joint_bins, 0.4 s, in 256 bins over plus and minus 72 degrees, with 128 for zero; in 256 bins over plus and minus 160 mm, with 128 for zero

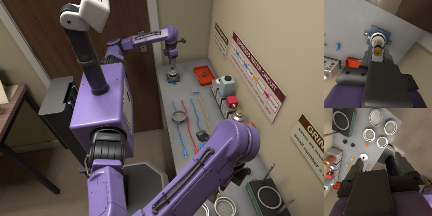R joints 159 75 49 109 -10 -143 138, 399 -381 322, 0 0 -100, -77 -64 0, 94. L joints 143 105 46 113 -53 -127 -111, 380 490 119, 0 0 -100, -21 98 0, 33. Torso joints 725. Base. Camera 259 -596 888, 1 68 -73, 99 -11 -9

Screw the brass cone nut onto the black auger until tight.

128 128 128 128 128 128 128 255 115 126 138 128 127 134 211 89 128 128 128 128
